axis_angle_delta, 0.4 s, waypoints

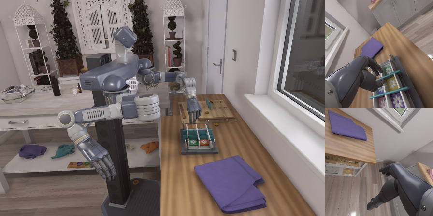R 140 -526 202, 0 0 -100, 96 -27 0, 96, tips 15 -12 123, 21 106 124, 4 106 125, -13 107 122, -28 104 102. L 412 44 150, 2 -1 -100, -36 93 -2, 16, tips 15 -31 124, 23 -62 125, 6 -62 125, -10 -40 66, -22 -39 59. Base. Camera 576 -1130 755, -26 88 -40, 97 26 -5

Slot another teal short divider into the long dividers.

right position: 0.0 -0.1 -0.1; rotation: 0.83 0.56 0.03 0.1
left position: 0.0 -0.1 0.0; gripper: 1.6; thumb: 0.0 -0.1 0.0; index: 0.0 0.0 0.0; middle: 0.0 0.0 0.0; ring: 0.0 0.0 0.0; little: 0.0 0.0 0.0
base: 1.1 -4.7 12.3
